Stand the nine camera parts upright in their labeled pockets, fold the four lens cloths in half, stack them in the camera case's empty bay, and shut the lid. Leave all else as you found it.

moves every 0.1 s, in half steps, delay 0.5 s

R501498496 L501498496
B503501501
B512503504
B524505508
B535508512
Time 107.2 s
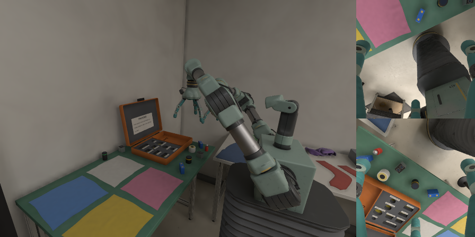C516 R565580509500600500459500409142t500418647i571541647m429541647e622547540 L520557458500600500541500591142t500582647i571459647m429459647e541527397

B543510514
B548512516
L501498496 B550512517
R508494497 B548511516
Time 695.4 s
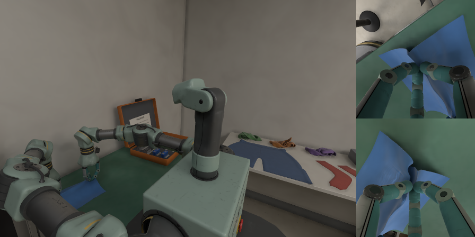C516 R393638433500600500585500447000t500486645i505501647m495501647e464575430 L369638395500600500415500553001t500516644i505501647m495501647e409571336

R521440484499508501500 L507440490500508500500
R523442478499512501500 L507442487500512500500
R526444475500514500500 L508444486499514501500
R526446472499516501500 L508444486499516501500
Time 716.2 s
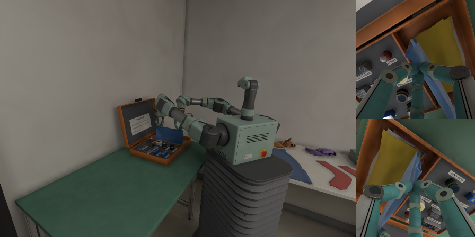C516 R508615562494600504460501408000t500486645i506501647m496501647e581560550 L466616580491599506540498592002t500516644i504501647m494501647e482555506

R509506505500502500500 L509504505
R509506505 L507504504
R509506505 L507504504501500501500
R509506505501502499500 L509504505
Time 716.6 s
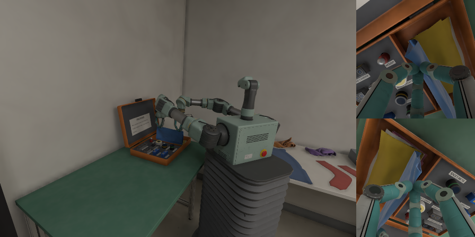C516 R507616562494600504459502409000t500486645i506501647m496501647e581561550 L467617582492599507542497591002t500516644i504501647m494501647e482556507

R507504504 L509504505503502500500
R507504504 L509504505
R507504504 L506502503
R507502504501500501500 L506500503
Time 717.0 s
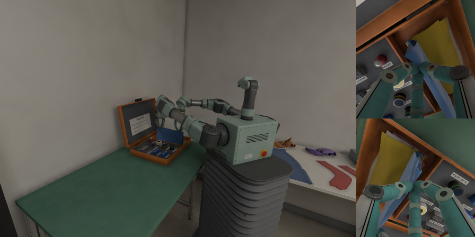C516 R508618563494600504458502409000t500486645i506501647m496501647e582562551 L467618583492599508542496591002t500516644i504501647m494501647e482557508

R507500501 L507500501
R506500500 L507500501
R506500500
hold
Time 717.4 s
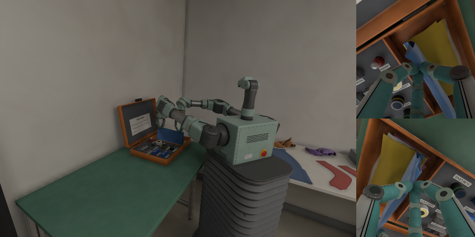C516 R509619564495600505457502410000t500486645i506501647m496501647e582562551 L468620584493599509543495590002t500516644i504501647m494501647e483558508

hold
hold
hold
R504498496
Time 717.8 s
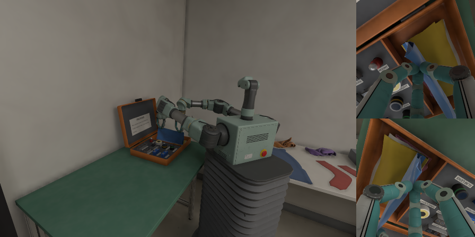C516 R509620565495600505457503410000t500486645i506501647m496501647e583563552 L469620585493599509543495590002t500516644i504501647m494501647e483558509

L503498497
R503500494 L501500496
R503502494500502500500 L503502494500502500500
R501504493 L503502494
R501504493 L503502494503502500500
R501504493 L503504494
R501506493501502499500 L503504494503502500500
